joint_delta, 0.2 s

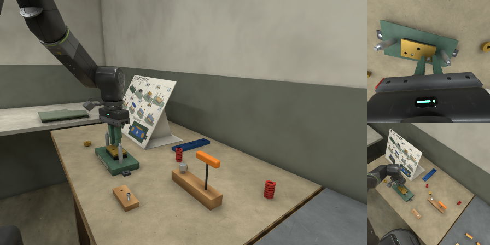R joints -59 46 81 0 53 -153, 390 421 59, 0 0 -100, -53 85 0, 18. Torso joints 485. Base. Camera 330 -331 342, 38 88 -28, 92 -39 2

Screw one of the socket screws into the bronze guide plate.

R499501501497498386500 B500500500
